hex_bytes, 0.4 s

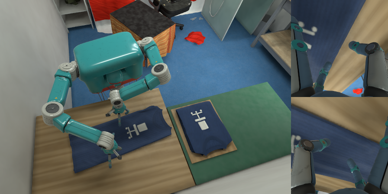R -199 1017 222, -2 100 0, -100 -2 0, 51, tips 0 -32 123, 96 0 109, 0 32 123, -96 0 108. L -167 1026 470, 0 100 0, -100 0 0, 52, tips 0 33 123, 90 0 114, 0 -33 123, -96 0 109. Base. Camera 1132, 0 86 50, 100 0 0

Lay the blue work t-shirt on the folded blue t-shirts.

7F169E8857F68095CE98180080080080080080080080080080080080088192684B7FD8055E8955800800800800800800800800800800800800800800800
